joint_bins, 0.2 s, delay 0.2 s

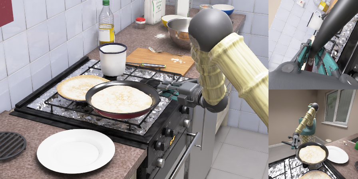R joints 149 36 -88 116 -26 73 -64, 186 -1050 121, 46 -88 -13, -24 2 -97, 22. Torso joints 553. Camera 869 371 904, -32 -83 -45, -93 36 1

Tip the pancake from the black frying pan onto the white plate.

124 115 140 140 143 124 121 0 128
